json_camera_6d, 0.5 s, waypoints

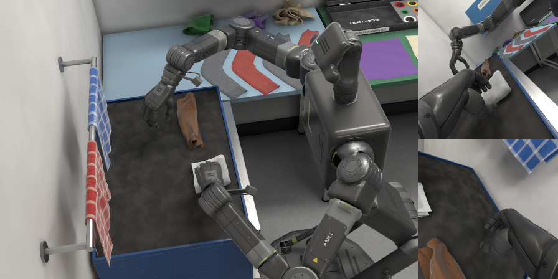R -157 -58 1791, 0 74 68, -74 46 -49, 33, tips 15 23 124, 21 70 125, 4 71 125, -13 71 122, -27 73 110. L 16 128 1656, 0 34 94, 15 93 -33, 36, tips 15 -21 124, 21 -73 125, 4 -72 125, -13 -73 122, -28 -75 109. Base. Camera 2286, -6 -69 -72
{"right": {"position": [-0.157, -0.058, 1.791], "rotation": [0.673, 0.501, -0.544, -0.740, 0.457, -0.494], "gripper": 0.033, "thumb": [0.015, 0.023, 0.124], "index": [0.021, 0.070, 0.125], "middle": [0.004, 0.071, 0.125], "ring": [-0.013, 0.071, 0.122], "little": [-0.027, 0.073, 0.110]}, "left": {"position": [0.016, 0.128, 1.656], "rotation": [0.988, -0.146, 0.048, 0.154, 0.930, -0.334], "gripper": 0.036, "thumb": [0.015, -0.021, 0.124], "index": [0.021, -0.073, 0.125], "middle": [0.004, -0.072, 0.125], "ring": [-0.013, -0.073, 0.122], "little": [-0.028, -0.075, 0.109]}, "base": [0.000, 0.000, 0.000]}

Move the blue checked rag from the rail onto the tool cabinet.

{"right": {"position": [-0.157, -0.057, 1.791], "rotation": [0.673, 0.500, -0.545, -0.740, 0.457, -0.494], "gripper": 0.032, "thumb": [0.015, 0.023, 0.124], "index": [0.021, 0.070, 0.125], "middle": [0.004, 0.071, 0.125], "ring": [-0.013, 0.071, 0.122], "little": [-0.027, 0.072, 0.110]}, "left": {"position": [-0.015, 0.140, 1.582], "rotation": [0.765, -0.494, 0.414, 0.614, 0.752, -0.239], "gripper": 0.036, "thumb": [0.015, -0.021, 0.124], "index": [0.021, -0.072, 0.125], "middle": [0.004, -0.072, 0.125], "ring": [-0.013, -0.073, 0.122], "little": [-0.027, -0.075, 0.109]}, "base": [0.000, 0.000, 0.000]}
